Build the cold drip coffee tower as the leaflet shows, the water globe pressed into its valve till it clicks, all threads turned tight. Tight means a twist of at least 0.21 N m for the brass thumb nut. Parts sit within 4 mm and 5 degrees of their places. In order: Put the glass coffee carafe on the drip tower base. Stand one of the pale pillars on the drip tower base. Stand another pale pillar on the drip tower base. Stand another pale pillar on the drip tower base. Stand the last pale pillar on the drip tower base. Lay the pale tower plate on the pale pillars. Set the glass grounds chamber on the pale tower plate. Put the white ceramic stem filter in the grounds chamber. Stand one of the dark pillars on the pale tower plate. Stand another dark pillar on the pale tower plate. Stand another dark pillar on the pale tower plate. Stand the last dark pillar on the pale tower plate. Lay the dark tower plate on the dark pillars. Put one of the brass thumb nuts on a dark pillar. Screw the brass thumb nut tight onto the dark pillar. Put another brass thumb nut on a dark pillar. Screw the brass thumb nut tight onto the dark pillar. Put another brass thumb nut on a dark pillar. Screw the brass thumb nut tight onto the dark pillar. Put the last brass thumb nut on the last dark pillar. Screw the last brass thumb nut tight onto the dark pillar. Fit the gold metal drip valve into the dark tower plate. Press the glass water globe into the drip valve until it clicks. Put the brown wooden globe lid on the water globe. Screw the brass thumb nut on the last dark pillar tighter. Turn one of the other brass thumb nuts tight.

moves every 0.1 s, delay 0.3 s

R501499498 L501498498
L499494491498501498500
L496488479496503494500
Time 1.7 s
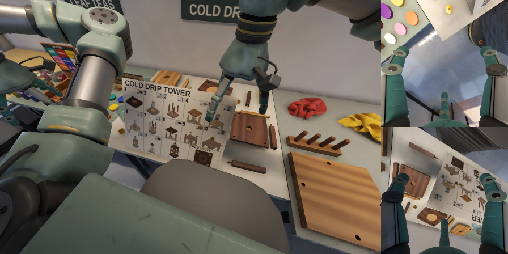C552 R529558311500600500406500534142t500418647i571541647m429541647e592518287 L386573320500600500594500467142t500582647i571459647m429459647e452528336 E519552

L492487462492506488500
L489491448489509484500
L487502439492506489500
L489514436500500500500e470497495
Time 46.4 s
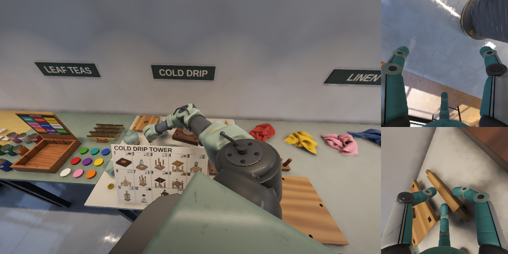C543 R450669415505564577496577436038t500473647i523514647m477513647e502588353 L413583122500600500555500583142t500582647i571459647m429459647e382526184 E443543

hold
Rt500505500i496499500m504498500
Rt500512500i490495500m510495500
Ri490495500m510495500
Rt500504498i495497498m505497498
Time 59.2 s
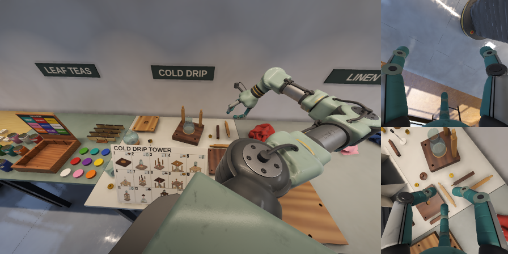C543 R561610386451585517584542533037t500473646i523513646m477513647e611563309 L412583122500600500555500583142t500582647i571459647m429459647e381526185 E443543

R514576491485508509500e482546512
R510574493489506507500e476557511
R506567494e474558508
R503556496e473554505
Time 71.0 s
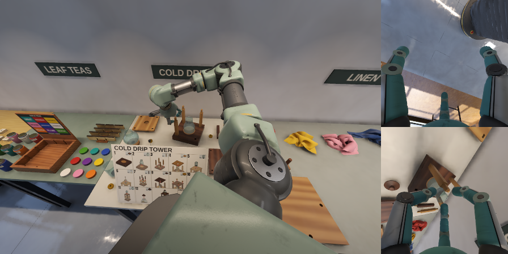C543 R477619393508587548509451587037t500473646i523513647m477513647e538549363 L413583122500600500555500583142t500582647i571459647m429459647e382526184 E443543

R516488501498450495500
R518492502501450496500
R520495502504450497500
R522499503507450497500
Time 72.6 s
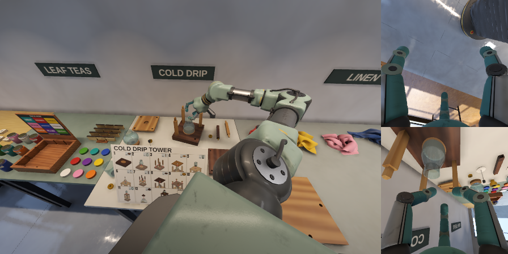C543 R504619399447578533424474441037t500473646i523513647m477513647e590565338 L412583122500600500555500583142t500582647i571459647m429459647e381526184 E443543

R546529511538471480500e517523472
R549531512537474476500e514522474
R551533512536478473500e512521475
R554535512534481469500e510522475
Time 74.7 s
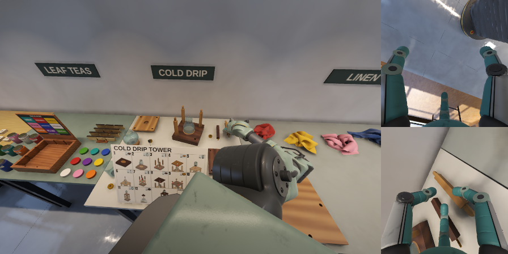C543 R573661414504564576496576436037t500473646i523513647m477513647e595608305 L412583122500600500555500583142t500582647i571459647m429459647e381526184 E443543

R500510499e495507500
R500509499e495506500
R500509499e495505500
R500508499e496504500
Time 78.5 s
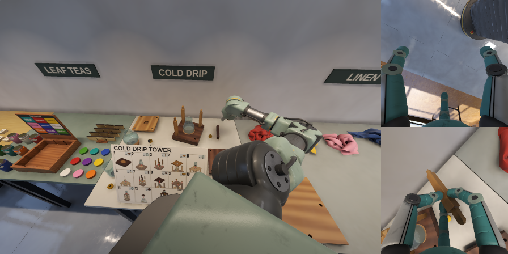C543 R562631412516578561527556421014t500488643i515506645m485506645e599586320 L412583122500600500555500583142t500582647i571459647m429459647e381526184 E443543

R440466480466477478500
R440475479465477481500i483498492
R440485479464477483500
R440496478464477486500m516497492
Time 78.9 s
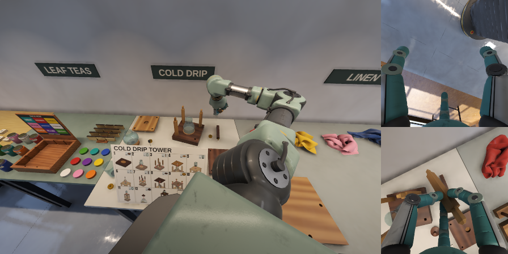C543 R544617405529588538556517419014t500488643i515506645m485507645e587566340 L412583122500600500555500583142t500582647i571459647m429459647e381526184 E443543

R442511478463477489500t500501499
R444527477464477492500
R452538479468481495500t500501500
R463543483475485497500
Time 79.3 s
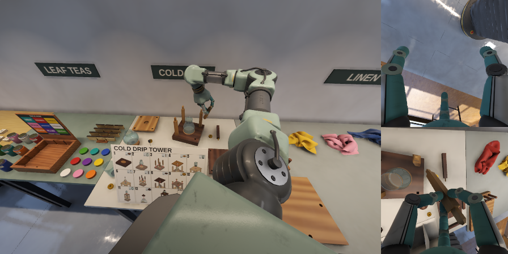C543 R525613398540591511575475438014t500489643i515506645m485507645e566553355 L412583122500600500555500583142t500582647i571459647m429459647e382526184 E443543

R477536488483491499500e458511506
R489522492
Rm517497492
hold
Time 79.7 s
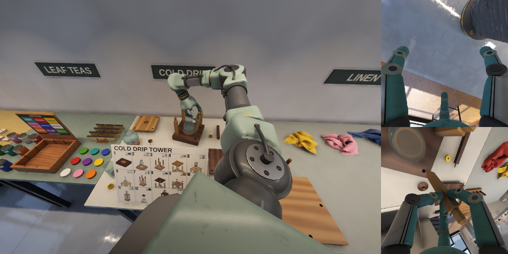C543 R511625392546588488582453468014t500488643i515506645m485507645e543552362 L413583122500600500555500583142t500582647i571459647m429459647e382526184 E443543

hold
Rm517498492
R500500499
R500504499500499498500
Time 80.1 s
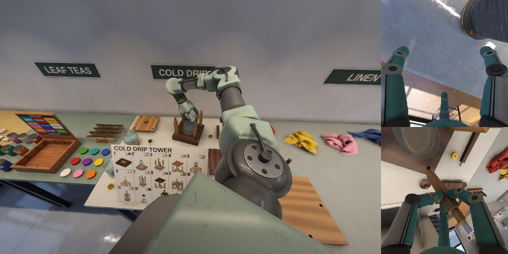C543 R509629390546587484583451472014t500488643i515506645m485507645e537554363 L413583122500600500555500583142t500582647i571459647m429459647e382526183 E443543

R500508499499499496500
R500510499498499495500t500500499i483498492
R501510499498499495500
R500508499t499500500
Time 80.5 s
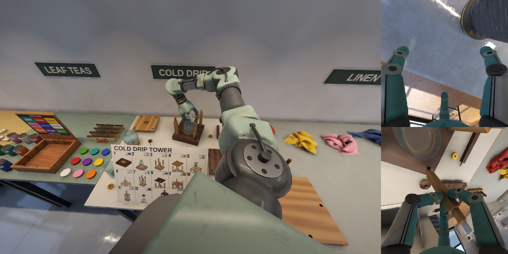C543 R508630390547587485583451473014t500488643i515506645m485507645e537554363 L412583122500600500555500583142t500582647i571459647m429459647e382526183 E443543

R501505499499499498500
hold
hold
hold
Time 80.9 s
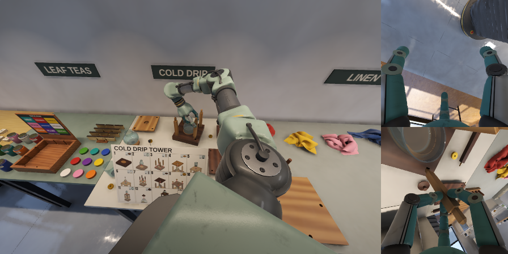C543 R509633390552584483580446475014t500488643i515506645m485507645e532556363 L413583122500600500555500583142t500582647i571459647m429459647e382526183 E443543

R500499499500500498500
R500500498500500496500
R500502498
R501504499
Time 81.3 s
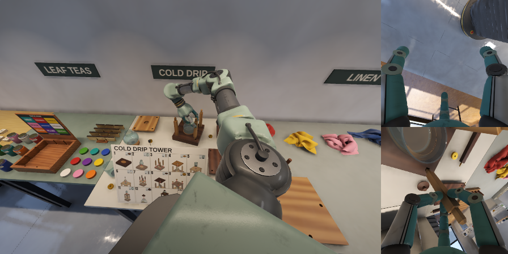C543 R509634391552584483580445475014t500488643i515506645m485507645e532556363 L413583122500600500555500583142t500582647i571459647m429459647e382526183 E443543

R501507499
R501509499t500499500
R501510499
R501510499
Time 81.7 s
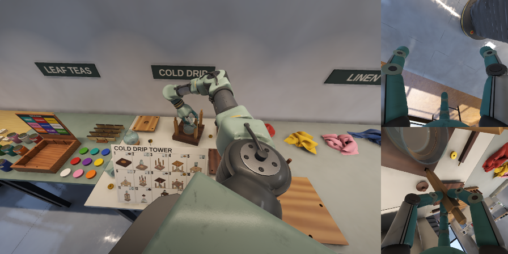C543 R509635390555582483578442476014t500488643i515506645m485507645e529557363 L413583122500600500555500583142t500582647i571459647m429459647e382526183 E443543

R500510499
R500510499
R501508499
R501506499
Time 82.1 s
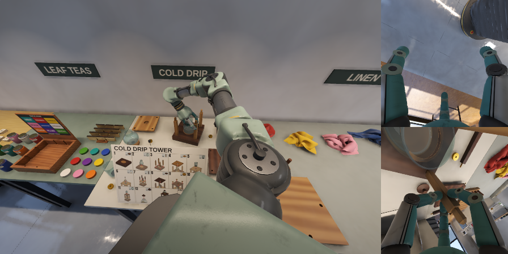C543 R509639390555582483578443475015t500487643i515506645m485507645e528559363 L413583122500600500555500583142t500582647i571459647m429459647e382526183 E443543

hold
Rt500500501
Rt500505498i486494493m513494493
hold
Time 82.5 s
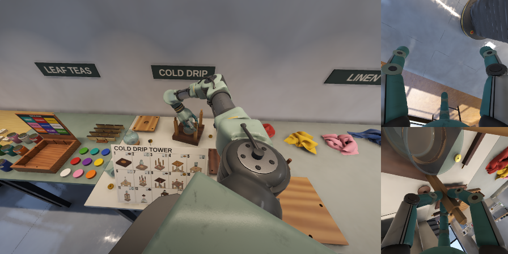C543 R509642391555582483578442475015t500487643i515506645m485507645e528561363 L413583122500600500555500583142t500582647i571459647m429459647e382526183 E443543

Rt500504498
Rm514495493
Rt500501499i492497497m507497497
Rt500499500i499500500m501500500
Rt500498500i501501500m499501500
Rt500497501i502502500m498502500
Rt500496501i503502500m497502500
Rt500492501i506504500m494504500
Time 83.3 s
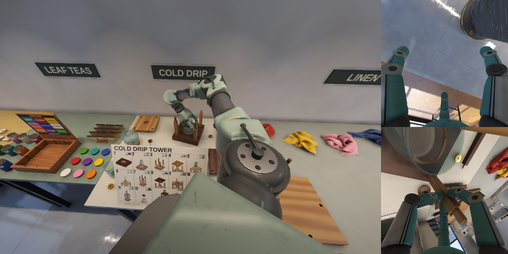C543 R509642391555582483578442475015t500488643i516506646m484507645e527561363 L412583122500600500555500583142t500582647i571459647m429459647e382526184 E443543

Rt500490502i505505501m494505501
Rt500491502m496504501
Rt500494502i502503501
Ri501502500
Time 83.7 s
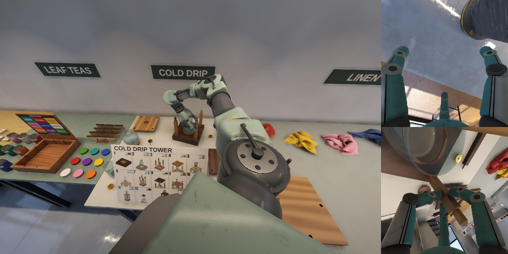C543 R509642390555582483578442475023t500484644i519508646m481509645e527561363 L413583122500600500555500583142t500582647i571459647m429459647e382526183 E443543

R500497499t500498501m499501500
R498493499
R495488500
R492482501
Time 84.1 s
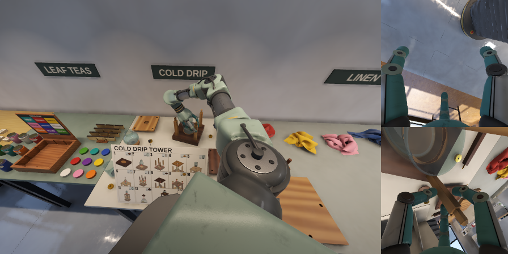C543 R509642390555582483578443475036t500474646i523513647m477512646e527561363 L413583122500600500555500583142t500582647i571459647m429459647e382526183 E443543

R489475502e492494500
R486468504
R493461508500504502500t500491500i507504500m493504500
R508455514501512504500t500483500i515509500m486509500
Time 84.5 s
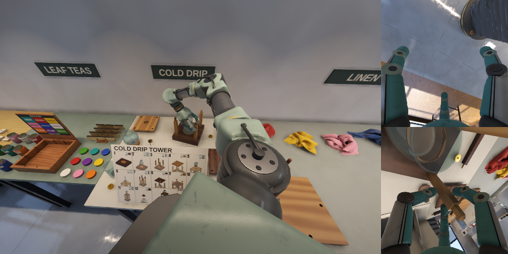C543 R507639391555582483578443475038t500474647i523513646m476513646e527560363 L413583122500600500555500583142t500582647i571459647m429459647e382526183 E443543

R524456520503520507500t500476500i521512500m480512500
R535465524504526511500t500478500i520512500m481512500
R538477525505526513500
R534489522506524512500m493504500
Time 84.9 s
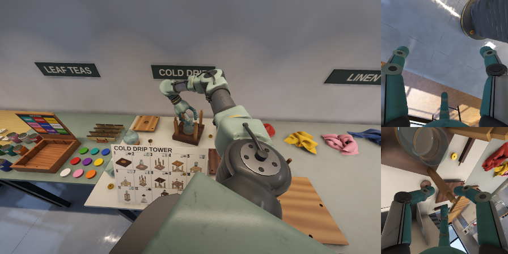C543 R505628393553583481578444472051t500466647i529516647m471516647e527556363 L413583122500600500555500583142t500582647i571459647m429459647e382526183 E443543

R525496516506518509500
hold
R506499503
hold
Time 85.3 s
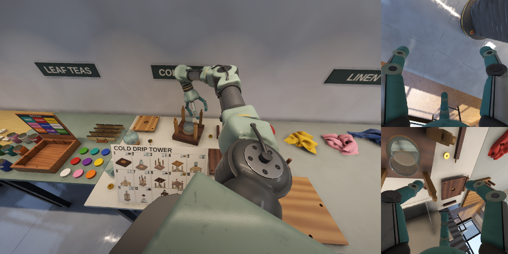C543 R515619401535590473573456448094t500444647i548528647m453528647e538552363 L413583122500600500555500583142t500582647i571459647m429459647e382526183 E443543

hold
hold
hold
hold
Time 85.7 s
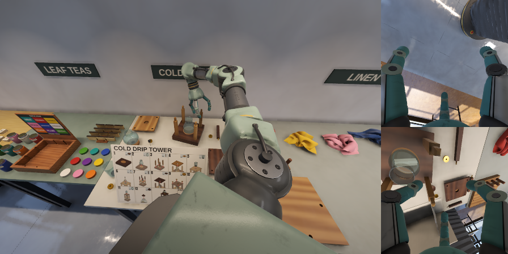C543 R518620404529592473570461440096t500444647i548528647m452528647e541553362 L412583122500600500555500583142t500582647i571459647m429459647e382526184 E443543

R501499498
hold
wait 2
B500500501
B502499508
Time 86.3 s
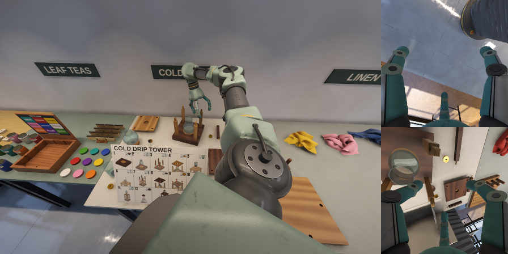C543 R518620404529592473570461440096t500444647i548528647m452528647e541553362 L412583122500600500555500583142t500582647i571459647m429459647e382526183 E443543

B504498520
B507496535
B510495549
B513493560
R499498499500500500500 B515493567
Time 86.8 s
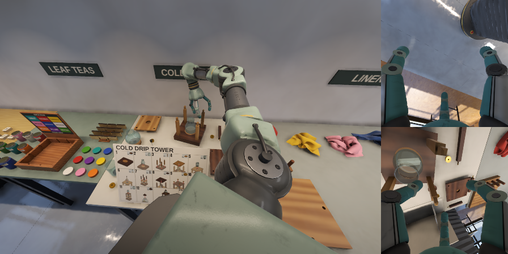C543 R518620404529592473570461440096t500444647i548528647m452528647e541553363 L412583122500600500555500583142t500582647i571459647m429459647e381526184 E443543

R500498498 B516493572
B516493573
B515492572
B514493567
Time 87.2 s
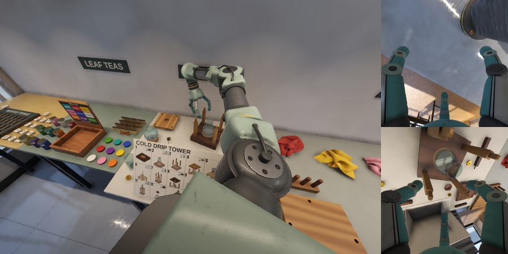C543 R518620404529592473570461440096t500444647i548528647m452528647e541553362 L412583122500600500555500583142t500582647i571459647m429459647e381526184 E443543

B513494559
B510495547
B507496535
B504498521
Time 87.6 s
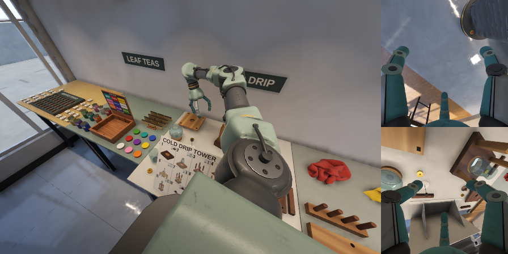C543 R518620403529592473570461440096t500444647i548528647m452528647e542553362 L413583122500600500555500583142t500582647i571459647m429459647e382526183 E443543

hold
R502498498
hold
hold
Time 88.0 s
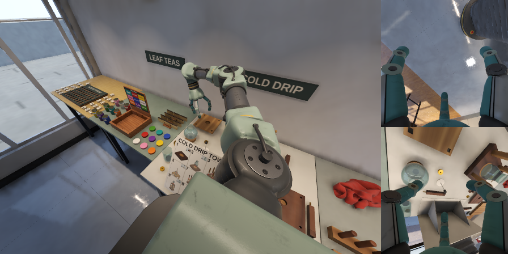C543 R519620403529592473570461440096t500444647i548528647m452528647e542553362 L413583122500600500555500583142t500582647i571459647m429459647e382526183 E443543

hold
R510505506504505501500
R521512513508510502500
R531527518514518505500
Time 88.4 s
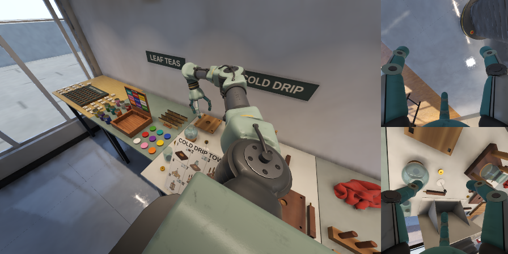C543 R518620403529592473570461440096t500444647i548528647m452528647e542553362 L412583122500600500555500583142t500582647i571459647m429459647e381526184 E443543

R535541521518524507500
R536553521520528509500
R533559521520529510500
R531562520518529511500
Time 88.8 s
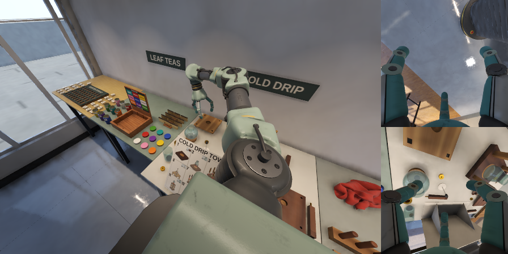C543 R523624407524594477565467431096t500444647i548528647m452528647e546555361 L413583122500600500555500583142t500582647i571459647m429459647e382526183 E443543

R528561518516527511500
R525555516513522510500
R520545512510517507500
R513529508507510505500
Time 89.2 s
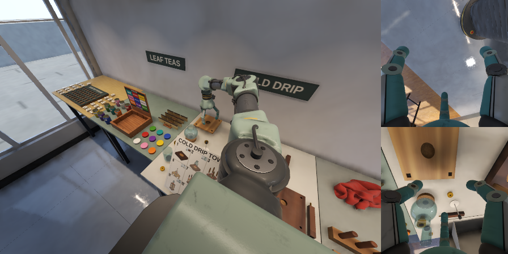C543 R533643414510599492541488410096t500444647i548528647m452528647e556561359 L412583122500600500555500583142t500582647i571459647m429459647e381526184 E443543

hold
hold
hold
hold
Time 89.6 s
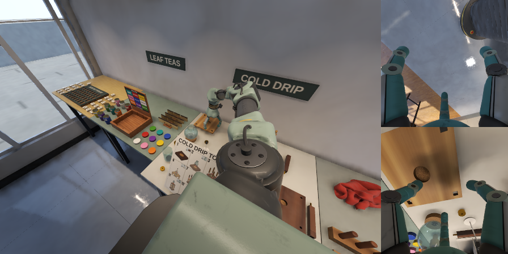C543 R540659419500600502521502402096t500444647i548528647m452528647e557566358 L412583122500600500555500583142t500582647i571459647m429459647e381526184 E443543

hold
R500508498
R500516498
R500520498e483512504
